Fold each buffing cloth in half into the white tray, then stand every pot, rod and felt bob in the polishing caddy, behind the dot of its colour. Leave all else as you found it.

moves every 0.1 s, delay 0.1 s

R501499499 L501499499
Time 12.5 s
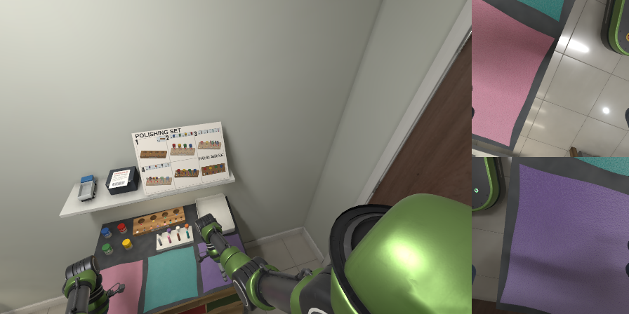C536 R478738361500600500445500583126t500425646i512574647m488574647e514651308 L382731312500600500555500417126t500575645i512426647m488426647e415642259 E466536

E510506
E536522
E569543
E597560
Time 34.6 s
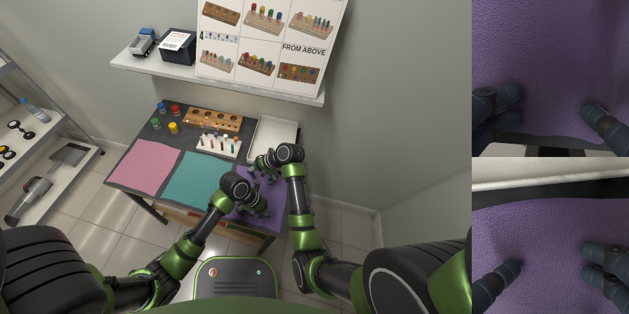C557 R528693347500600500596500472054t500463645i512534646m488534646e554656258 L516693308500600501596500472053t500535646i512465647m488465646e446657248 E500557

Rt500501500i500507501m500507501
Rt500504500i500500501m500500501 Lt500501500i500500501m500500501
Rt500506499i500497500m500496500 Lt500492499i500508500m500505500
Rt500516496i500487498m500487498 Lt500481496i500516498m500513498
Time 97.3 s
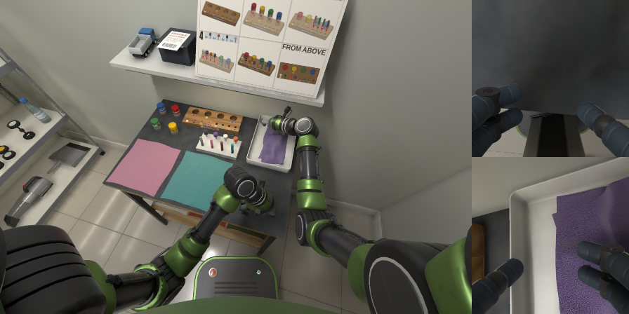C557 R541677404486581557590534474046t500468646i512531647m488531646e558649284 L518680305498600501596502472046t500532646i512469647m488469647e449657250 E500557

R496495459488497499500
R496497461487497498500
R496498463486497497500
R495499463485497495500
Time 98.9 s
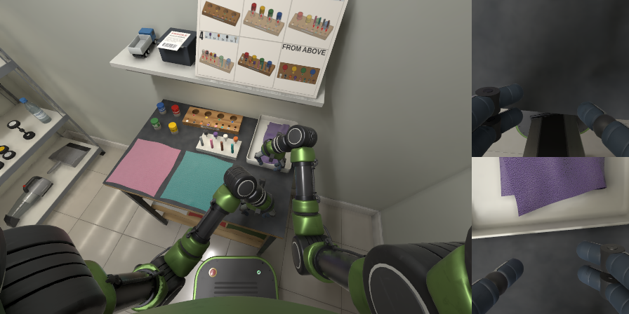C557 R534678354499600504595502470046t500468646i512531647m488531646e554654267 L518680305498600501596502472046t500532646i512469647m488469647e449657251 E500557

R495505478497501499500
R496503484498501499500
R497502489
R498501494
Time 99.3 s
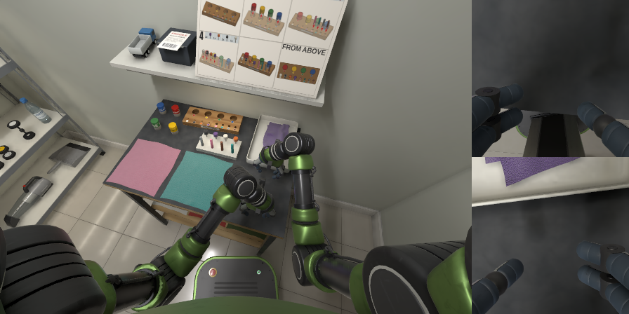C557 R532680347501600500595499469046t500468646i512531647m488531646e554656261 L518680305498600501596502472046t500532646i512469647m488469647e449657251 E500557

hold
hold
hold
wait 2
B502506500
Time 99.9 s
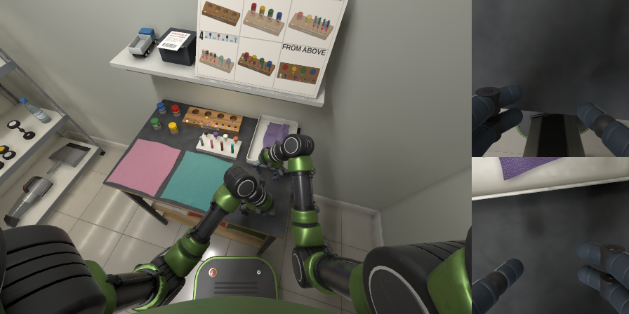C557 R532680346501600500595499469046t500468646i512531647m488531646e554656260 L518680305498600501596502472046t500532646i512469647m488469647e449657251 E500557

B505517500
B508529499
B511540499
B514550500
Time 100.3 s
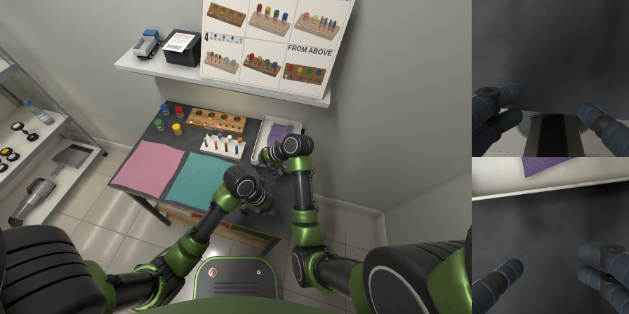C557 R531680347501600500595499469046t500468646i512531647m488531646e552656261 L517680305498600501596503472046t500532646i512469647m488469647e447657251 E500557

B517557500
B518560499
B518562499
B517562499
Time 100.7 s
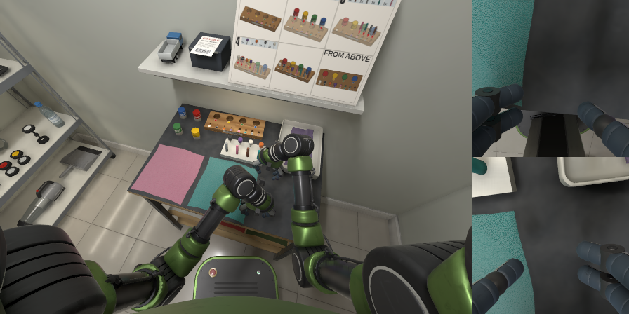C557 R532680346501600500595499469046t500468646i512531647m488531646e554656260 L518680305498600501596502472046t500532646i512469647m488469647e449657250 E500557

B517559500
B516553500
B513546500
B510537499
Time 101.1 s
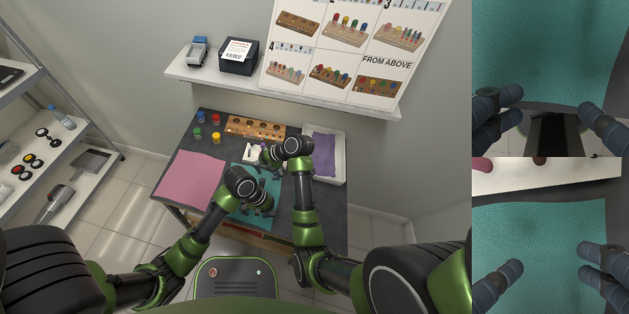C557 R533680346501600500595499469046t500468646i512531647m488531646e555656260 L519680305498600501596502472046t500532646i512469647m488469647e450657250 E500557

B507526499
B504513500
hold
hold
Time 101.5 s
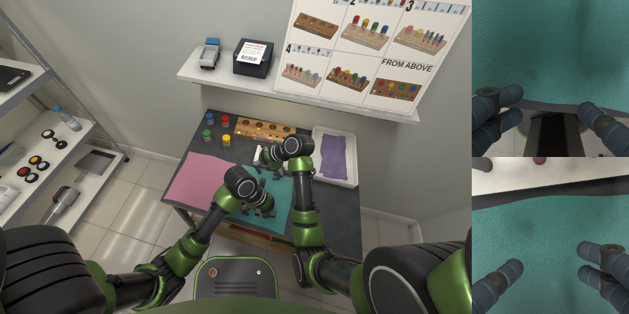C557 R533680346501600500595499469046t500468646i512531647m488531646e555656260 L519680305498600501596502472046t500532646i512469647m488469647e450657250 E500557

hold
hold
hold
R498501500t500497500i500503500m500503500 L498502500t500503500i500497500m500497500
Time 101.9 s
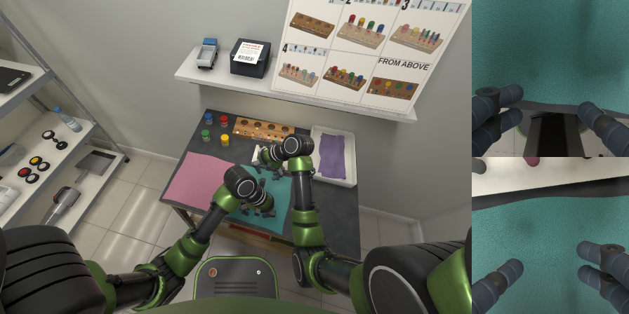C557 R532680346501600500595499469046t500468646i512531647m488531646e554656261 L518680305498600501596502472046t500532646i512469647m488469647e449657251 E500557

R499504500 L499505500
R499509501 L499510500500501500500i500498500
R499514501 L499514500
R498516502 L498516501500502499500
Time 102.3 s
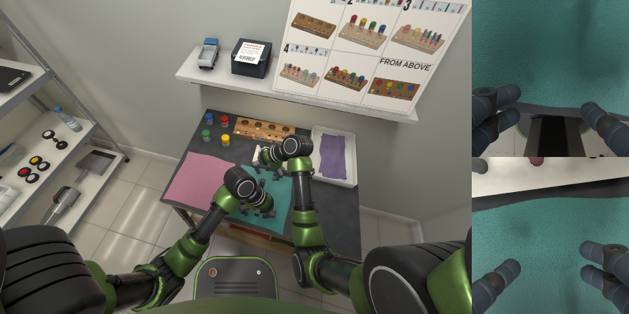C557 R532683347501600500595499469051t500465646i512533647m488533646e554656260 L518683305498600500596502471051t500535646i512467647m488466647e448657250 E500557

R498517502 L497517501
R498516502 L497517501
R498515501500500500500 L499516500500501500500
R499513500 L499514499
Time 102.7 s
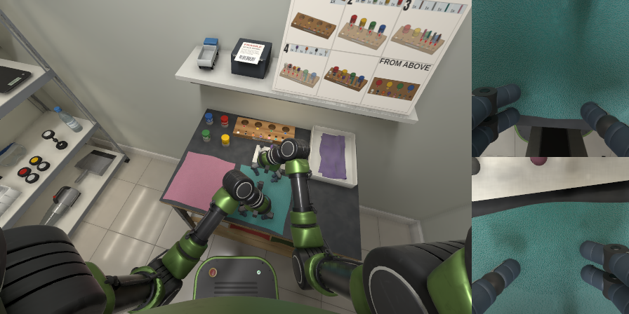C557 R531689348501600500595499469051t500465646i512533647m488534646e554656259 L517689306499600500595501469052t500535646i512467647m488466647e447657249 E500557

R500512500 L500512499
R500510499 L500510499
R500508499 L500508499
R499505499 L500505499
